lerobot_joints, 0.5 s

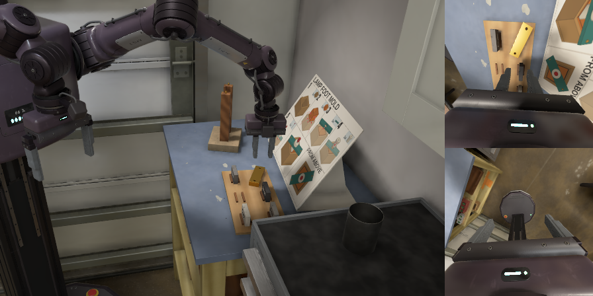R joints 156 22 -116 132 -48 46 -157, 304 -45 306, 0 0 -100, 0 -100 0, 110. L joints 118 3 126 91 52 27 -52, 460 493 134, 0 0 -100, 75 66 0, 34. Torso joints 770. Base. Camera 989 -444 774, -51 70 -51, 80 60 3
{"right_j1.pos": 156.0, "right_j2.pos": 22.1, "right_j3.pos": -116.2, "right_j4.pos": 131.8, "right_j5.pos": -47.9, "right_j6.pos": 45.7, "right_j7.pos": -157.0, "right_grip.pos": 100, "left_j1.pos": 117.7, "left_j2.pos": 3.1, "left_j3.pos": 126.1, "left_j4.pos": 90.5, "left_j5.pos": 51.9, "left_j6.pos": 27.3, "left_j7.pos": -52.5, "left_grip.pos": 31, "t1.pos": 769.5, "forward.pos": 0.0, "left.pos": 0.0, "turn_left.pos": 0.0}

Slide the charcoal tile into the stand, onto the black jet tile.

{"right_j1.pos": 156.0, "right_j2.pos": 22.1, "right_j3.pos": -116.1, "right_j4.pos": 131.9, "right_j5.pos": -47.8, "right_j6.pos": 45.6, "right_j7.pos": -156.8, "right_grip.pos": 100, "left_j1.pos": 108.7, "left_j2.pos": 2.1, "left_j3.pos": 129.7, "left_j4.pos": 81.6, "left_j5.pos": 52.2, "left_j6.pos": 24.0, "left_j7.pos": -40.9, "left_grip.pos": 31, "t1.pos": 770.2, "forward.pos": 0.0, "left.pos": 0.0, "turn_left.pos": 0.0}
